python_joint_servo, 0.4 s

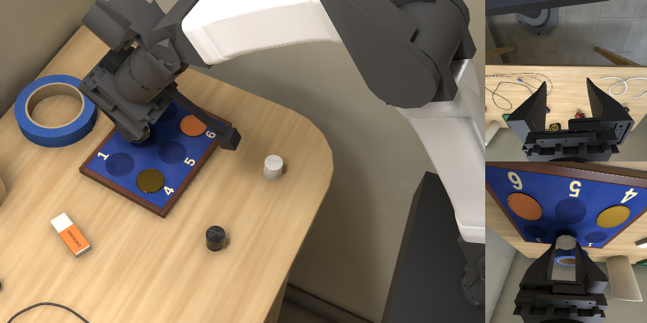R joints -8 37 91 21 91 1, 550 -373 33, 50 -8 -86, 16 99 0, 37. L joints -1 5 96 80 89 -1, 309 301 194, 0 -2 -100, 0 100 -2, 75. Camera 261 104 790, 15 -53 -84, -94 -34 5
right.servo_j([-0.146, 0.647, 1.593, 0.367, 1.580, 0.013])
right.gripper.move(0.037)
left.servo_j([-0.018, 0.083, 1.667, 1.396, 1.549, -0.014])
left.gripper.move(0.075)

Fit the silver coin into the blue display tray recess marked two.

right.servo_j([-0.147, 0.642, 1.606, 0.356, 1.579, 0.012])
right.gripper.move(0.036)
